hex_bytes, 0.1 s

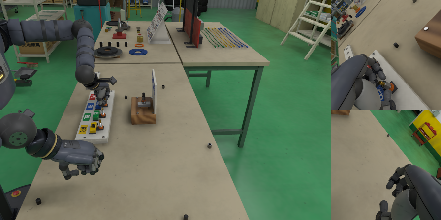R -195 498 473, 6 100 2, 87 -6 48, 15, tips 17 26 106, 17 68 108, 7 44 74, -10 40 66, -21 39 59. L -258 581 989, 2 100 6, -16 6 -99, 12, tips 17 -28 107, 18 -66 108, 7 -44 74, -10 -40 66, -22 -39 59. Base. Camera 621, 2 52 85, 100 -3 0

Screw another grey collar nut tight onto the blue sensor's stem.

800800800800800800D9C8008008008008008008008008008008008008008008007FC8027FC7EB7F17AFDF1800800800800800800800800800800800800800800800800800800
